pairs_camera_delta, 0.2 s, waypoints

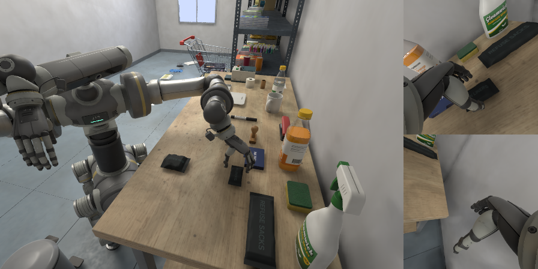R -371 42 494, 0 82 57, 50 50 -71, 81, tips 13 -10 103, 18 89 104, 3 90 105, -11 90 102, -24 88 86. L 120 112 679, -6 90 43, -96 -17 23, 60, tips 13 -3 105, 17 -76 106, 4 -76 105, -10 -76 102, -23 -77 91. Camera 535, 1 -82 -57

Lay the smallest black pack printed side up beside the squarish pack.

R: position x=+0 y=+0 z=+0 | L: position x=+2 y=+3 z=+2 rotation rx=-0.4 ry=-1.1 rz=-1.1 grip=+1 thumb thumb_x=+0 thumb_y=+0 thumb_z=+0 index index_x=+0 index_y=+0 index_z=+0 middle middle_x=+0 middle_y=+0 middle_z=+0 ring ring_x=+0 ring_y=+0 ring_z=+0 little little_x=+0 little_y=-1 little_z=+0
